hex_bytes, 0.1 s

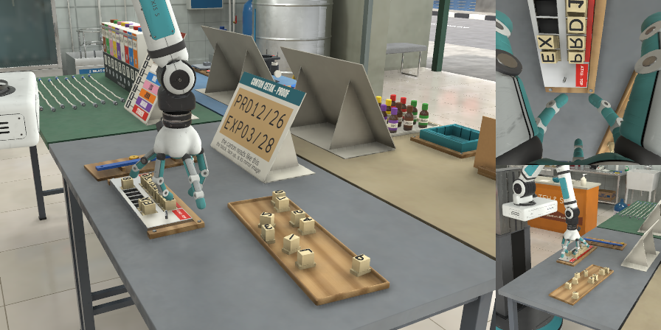R -149 448 1087, -2 100 1, 91 2 -42, 158, tips 0 -119 127, 112 -36 129, 16 21 147, -69 95 130, -25 -8 147. Base. Camera 530, 0 34 94, 100 0 0

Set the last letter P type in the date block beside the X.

7DF9607F780A8047F1002800800800800800800800800800800800800800800800800800800
